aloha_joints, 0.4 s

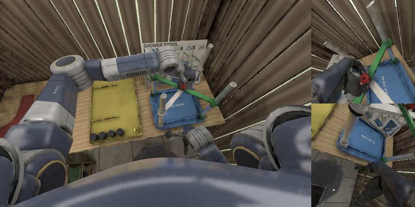R joints -14 -44 -11 133 -20 -81 36, 167 -170 926, -40 2 -92, 88 -26 -39, 96, tips 15 -12 123, 21 106 124, 4 106 125, -13 107 122, -28 104 102. L joints -1 75 -87 82 63 -56 20, 421 -186 1066, 0 1 -100, -40 92 1, 28, tips 15 -25 124, 23 -68 125, 6 -68 125, -9 -40 60, -21 -39 54. Torso joints 726. Base. Head -6 64. Camera 94 -8 1565, 43 -5 -90, -11 -99 0
[-0.023, 1.307, -1.524, 1.432, 1.093, -0.971, 0.349, 0.29, 0.015, -0.025, 0.124, 0.023, -0.068, 0.125, 0.006, -0.068, 0.125, -0.009, -0.040, 0.060, -0.021, -0.039, 0.054, -0.239, -0.772, -0.195, 2.325, -0.352, -1.415, 0.636, 1.00, 0.015, -0.012, 0.123, 0.021, 0.106, 0.124, 0.004, 0.106, 0.125, -0.013, 0.107, 0.122, -0.028, 0.104, 0.102, 0.726, 0.000, 0.000, 0.000, -0.108, 1.116]

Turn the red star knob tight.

[-0.085, 1.286, -1.397, 1.140, 1.636, -1.091, -0.707, 0.14, 0.014, -0.038, 0.121, 0.023, -0.062, 0.124, 0.006, -0.061, 0.123, -0.010, -0.042, 0.057, -0.021, -0.041, 0.052, -0.239, -0.772, -0.196, 2.327, -0.352, -1.417, 0.635, 1.00, 0.015, -0.012, 0.123, 0.021, 0.106, 0.124, 0.004, 0.106, 0.125, -0.013, 0.107, 0.122, -0.028, 0.104, 0.102, 0.725, 0.000, 0.000, 0.000, -0.106, 1.114]
